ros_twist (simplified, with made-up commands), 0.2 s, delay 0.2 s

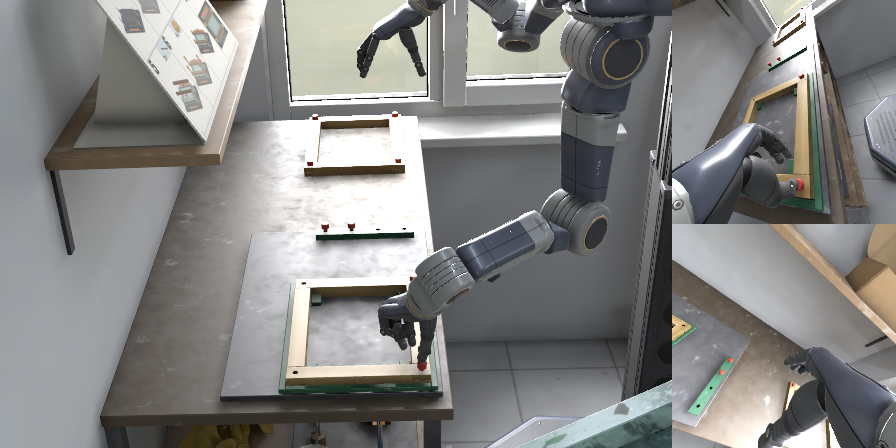R 431 -231 339, 0 0 -100, 100 0 0, 96, tips 15 -12 123, 21 106 124, 4 106 125, -13 107 122, -28 104 102. L 360 325 66, 0 0 -100, -56 83 0, 29, tips 15 -24 125, 23 -69 126, 6 -68 125, -10 -40 65, -21 -39 58. Base. Camera 285 1625 1049, 13 -86 -50, -99 -12 -5

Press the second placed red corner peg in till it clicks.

right_twist: {linear: {x: -0.003, y: -0.005, z: 0.000}, angular: {x: 0.00, y: 0.00, z: 0.00}}
right_gripper: {position: 0.096}
right_thumb: {thumb_x: 0.000, thumb_y: 0.000, thumb_z: 0.000}
right_index: {index_x: 0.000, index_y: 0.000, index_z: 0.000}
right_middle: {middle_x: 0.000, middle_y: 0.000, middle_z: 0.000}
right_ring: {ring_x: 0.000, ring_y: 0.000, ring_z: 0.000}
right_little: {little_x: 0.000, little_y: 0.000, little_z: 0.000}
left_twist: {linear: {x: -0.001, y: -0.003, z: -0.018}, angular: {x: 0.00, y: 0.00, z: 0.00}}
left_gripper: {position: 0.028}
left_thumb: {thumb_x: 0.000, thumb_y: 0.000, thumb_z: 0.000}
left_index: {index_x: 0.000, index_y: 0.000, index_z: 0.000}
left_middle: {middle_x: 0.000, middle_y: 0.000, middle_z: 0.000}
left_ring: {ring_x: 0.000, ring_y: 0.000, ring_z: 0.000}
left_little: {little_x: 0.000, little_y: 0.000, little_z: 0.000}
cmd_vel: {linear: {x: 0.000, y: 0.000}, angular: {z: 0.00}}
